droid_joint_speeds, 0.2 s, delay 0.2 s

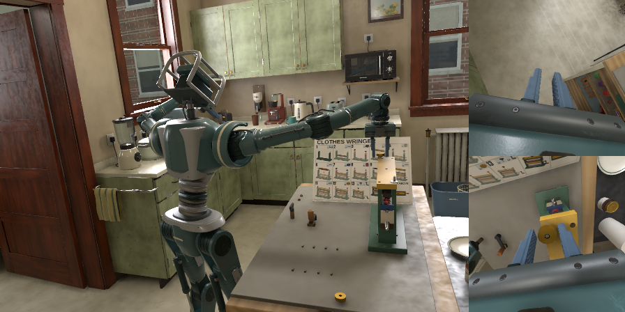R joints 114 64 -109 50 -84 99 -38, 473 -595 263, 0 0 -100, 40 -92 0, 38. L joints 118 73 -92 96 -86 75 10, 531 392 386, 63 -16 -76, -25 -97 0, 20. Torso joints 490. Base. Camera -951 -1201 655, 69 69 -23, 69 -72 -10

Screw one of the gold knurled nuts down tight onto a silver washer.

[-0.06, 0.01, 0.12, 0.00, -0.06, 0.02, -2.22, 0.66, 0.00, 0.00, 0.00, 0.00, 0.00, 0.00, 0.00, 0.82, 0.000, 0.000, 0.000, 0.00]
